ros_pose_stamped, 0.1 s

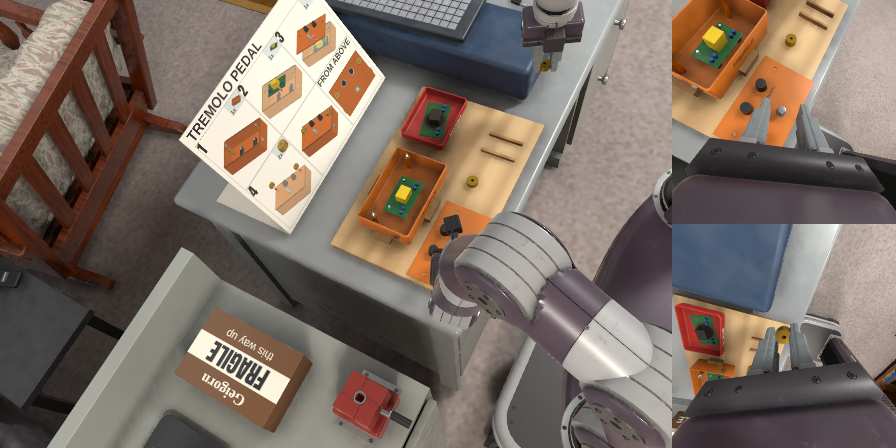R 370 -393 904, 0 0 -100, -90 -44 0, 20. L 362 -23 830, 22 -65 -73, -95 -32 -1, 38. Base. Camera 186 362 1827, 37 -29 -88, -86 -48 -19
right_pose: {position: {x: 0.3698, y: -0.3935, z: 0.9042}, orientation: {x: -0.850, y: 0.528, z: -0.002, w: 0.001}}
right_gripper: {position: 0.0195}
left_pose: {position: {x: 0.3623, y: -0.0226, z: 0.8297}, orientation: {x: 0.754, y: -0.544, z: 0.300, w: 0.212}}
left_gripper: {position: 0.0379}
base: {forward: 0.0000, left: 0.0000, turn_left: 0.000}

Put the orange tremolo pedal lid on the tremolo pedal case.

right_pose: {position: {x: 0.3698, y: -0.3935, z: 0.9043}, orientation: {x: -0.849, y: 0.528, z: -0.002, w: 0.001}}
right_gripper: {position: 0.0000}
left_pose: {position: {x: 0.3634, y: -0.0274, z: 0.8209}, orientation: {x: 0.754, y: -0.544, z: 0.300, w: 0.212}}
base: {forward: 0.0002, left: -0.0001, turn_left: 0.000}
